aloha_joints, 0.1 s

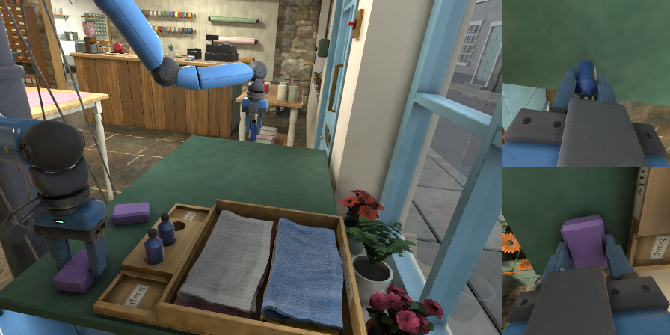R joints 21 -8 107 0 -99 -115, 363 -325 808, 0 0 -100, 100 7 0, 54. L joints 24 26 73 0 -99 -114, 547 423 860, 0 0 -100, -100 1 0, 32. Torso joints 717. Base. Camera 706 -673 1189, -13 91 -40, 98 17 6
[0.417, 0.454, 1.271, -0.002, -1.729, -1.998, 0.34, 0.369, -0.144, 1.875, 0.002, -1.735, -2.013, 0.57, 0.717, 0.000, 0.000, 0.000]

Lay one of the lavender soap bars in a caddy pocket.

[0.372, 0.413, 1.352, -0.001, -1.769, -1.953, 0.29, 0.370, -0.144, 1.876, 0.002, -1.736, -2.014, 0.53, 0.717, 0.000, 0.000, 0.000]
